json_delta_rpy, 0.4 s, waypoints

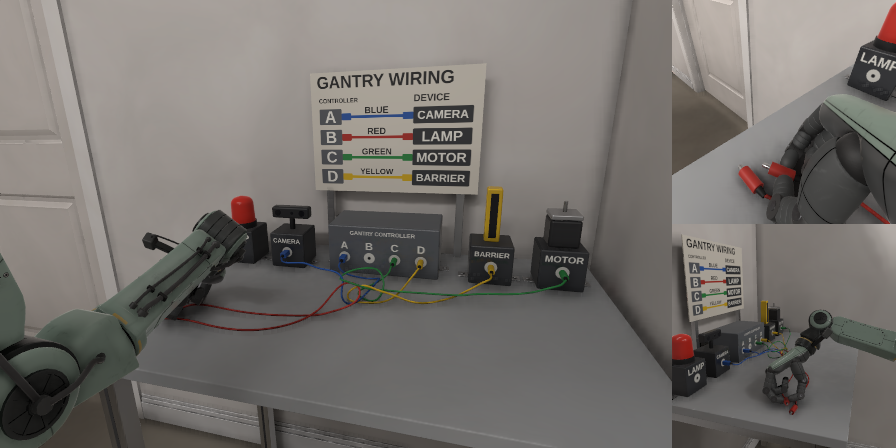R 525 163 4, -22 44 -87, 89 45 0, 1, tips 22 40 128, 25 67 130, 8 52 82, -13 49 73. Base. Camera -56 -396 398, 90 31 -29, 32 -95 -3

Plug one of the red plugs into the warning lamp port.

{"arm": {"position": {"x": 0.3, "y": 0.1, "z": 25.1}, "rotation": {"roll": 0.1, "pitch": 0.0, "yaw": 0.0}, "grip": 0.00, "thumb": {"thumb_x": 1.0, "thumb_y": 4.5, "thumb_z": -1.5}, "index": {"index_x": 1.0, "index_y": -4.5, "index_z": -1.9}, "middle": {"middle_x": 0.0, "middle_y": 0.5, "middle_z": -5.1}, "ring": {"ring_x": 0.0, "ring_y": 1.2, "ring_z": -4.0}}}
